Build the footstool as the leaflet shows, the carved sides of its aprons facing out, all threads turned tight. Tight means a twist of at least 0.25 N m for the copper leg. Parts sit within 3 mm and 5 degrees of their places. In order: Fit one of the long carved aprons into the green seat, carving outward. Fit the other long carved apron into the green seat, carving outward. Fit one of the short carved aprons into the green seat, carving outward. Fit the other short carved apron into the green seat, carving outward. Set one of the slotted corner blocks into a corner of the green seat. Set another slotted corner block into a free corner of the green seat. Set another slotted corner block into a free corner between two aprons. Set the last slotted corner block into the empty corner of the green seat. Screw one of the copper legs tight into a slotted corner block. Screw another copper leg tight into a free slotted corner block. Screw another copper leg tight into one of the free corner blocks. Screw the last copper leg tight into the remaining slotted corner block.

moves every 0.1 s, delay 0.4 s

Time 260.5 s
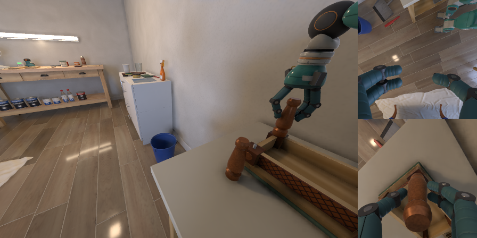C528 R586544337499600500599501488039t500471645i512527646m488527646e614479267 L425492290500600500504500400048t500533630i512468631m488468630e371447240 E500528

R500475500e502485500
R500463499
R498458498500497500500
R494461496500491500500
R489470494499480500500
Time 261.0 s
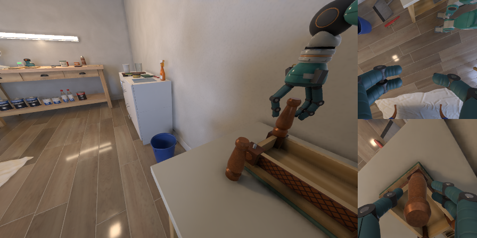C528 R586541337499600500599501488051t500465645i512533647m488534646e614478267 L425492290500600500504500400048t500533630i512468631m488468630e371447240 E500528

R482482489499468500500
R476490486500459500500
R474493485500455500500
R474494484499453500500e499495501
R473495484499452500500
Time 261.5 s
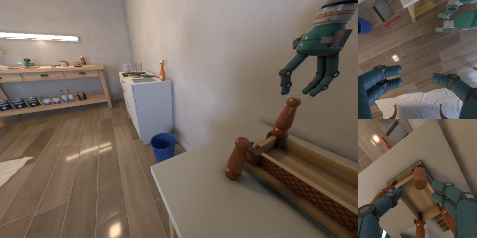C528 R584522336499600500600501503051t500465645i512534647m488534646e615469267 L425492290500600500504500400048t500533630i512468631m488468630e371447241 E500528

R473497484499453500500
R473498484499453500500
R473501484500452500500
R474504485500452501500
R476509485499453500500e495503505
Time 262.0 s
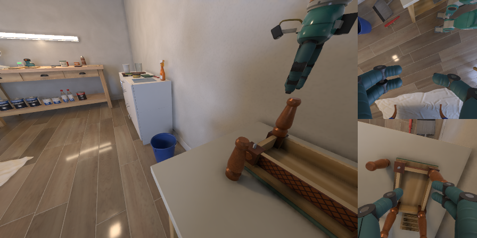C528 R570517327500600500565500576051t500465645i512534647m488534646e615467267 L425492290500600500504500400048t500533630i512468631m488468630e371447241 E500528

R478513486499453500500e494504505
R479517488499453500500
R481520489499453500500
R481523489499453500500
R482523489499453501500
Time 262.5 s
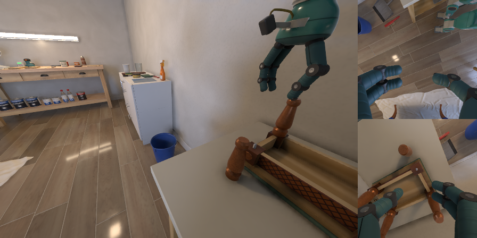C528 R556519319500600500483500599051t500465645i512534647m488534646e612469269 L425492290500600500504500400048t500533630i512468631m488468630e371447241 E500528

R482523489499453501500
R483523490500455500500e493509504
R486520491500462500500
R490513494500473500500
R494508496500484500500
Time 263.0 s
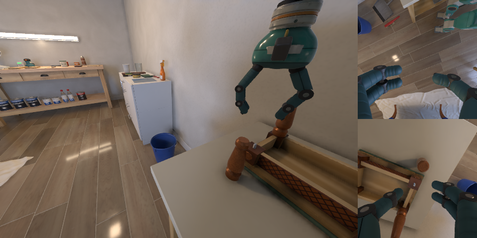C528 R545529312500600499413501549051t500465645i512534647m488534646e608475272 L425492290500600500504500400048t500533630i512468631m488468630e371447241 E500528

hold
hold
hold
R500505501
R499511502499501501500
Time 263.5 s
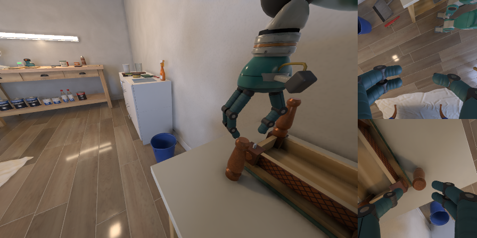C528 R539538308501600500400501492051t500465645i512534647m488534646e605479273 L425492290500600500504500400048t500533630i512468631m488468630e371447241 E500528

R499516501
R499518501
R499516500
R500512500
R500507500
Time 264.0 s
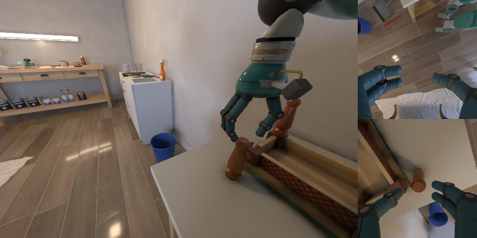C528 R538541309500600499400500491051t500465645i512534647m488534646e605480273 L425492290500600500504500400048t500533630i512468631m488468630e371447241 E500528

hold
hold
hold
Rt500505500i500495500m500495500
hold
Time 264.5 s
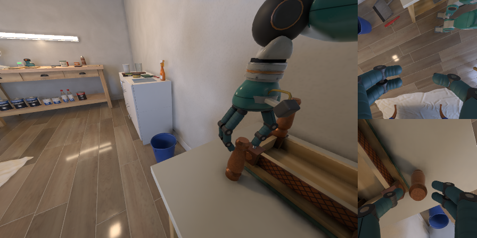C528 R538548309500600499400500491051t500465645i512534647m488534646e604484273 L425492290500600500504500400048t500533630i512468631m488468630e371447241 E500528

Rt500505500i500495500
Rt500505500i500495500m500496500
Rt500505500i500495500m500496500
Rt500505500i500495500m500496500
Rt500505500i500495500m500496500
Rt500505500i500495500m500496500
Rt500505500i500495500m500496500
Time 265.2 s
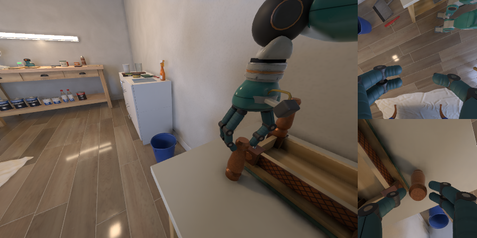C528 R538548309500600499400500491038t500472646i512527647m488528646e604484273 L425492290500600500504500400048t500533630i512468631m488468630e371447241 E500528

Rt500501500i500499500m500496501
Rt500499500m500496501
Rm500495500
Rm500494500
Rt500507498i500495499m500495499
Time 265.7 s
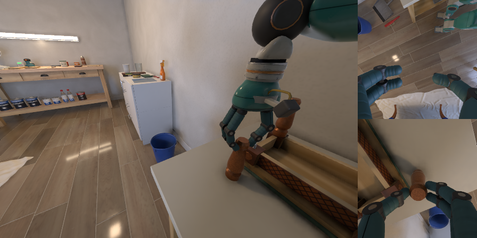C528 R538548309500600499400500491027t500478646i512522647m488522646e604484273 L425492290500600500504500400048t500533630i512468631m488468630e371447241 E500528

Rt500518494i500487496m500489496
Rt500525489i500482493m500483493
Ri500482493m500483492
Rt500524490i500481493m500482493
Rt500523490m500482493
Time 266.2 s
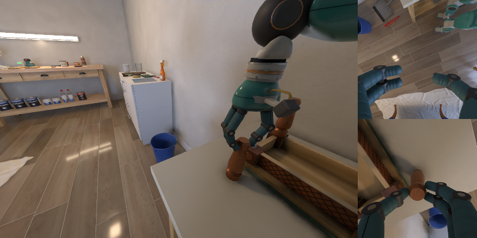C528 R538548309500600499400500491025t500478646i512521647m488518647e604484273 L425492290500600500504500400048t500533630i512468631m488468630e371447241 E500528

hold
hold
R501492500500497500500
R501484501500492500500
R502480503500479500500
R504481503500466500500t500524489i500480492m500481492
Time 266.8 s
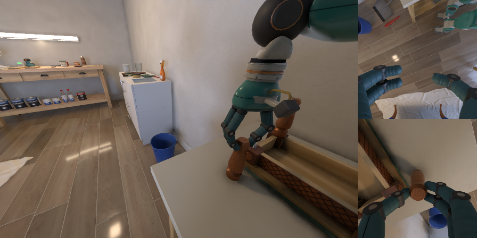C528 R538548309500600499400500491022t500480645i512520647m488517647e604484273 L425492290500600500504500400048t500533630i512468631m488468630e371447241 E500528

R506482505500457500500t500527487i500477491m500479491
R507483506499452500500t500530485i500475490m500476490
R508484507499451500500t500531484i500474489m500475489
R508484506499451500500e504486499
R509484506500450500500m500476489
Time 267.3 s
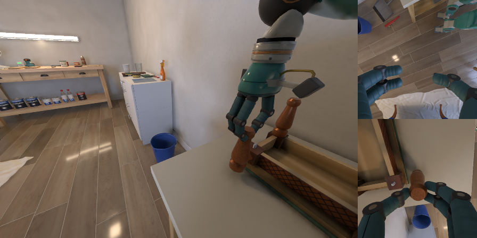C528 R540539310500600500411500455022t500480645i512520646m488517647e605480273 L425492290500600500504500400048t500533630i512468631m488468630e371447240 E500528

R509484507500450500500
R508485507499451500500
R507486506499454500500
R506489505500465500500
R504493503500477500500
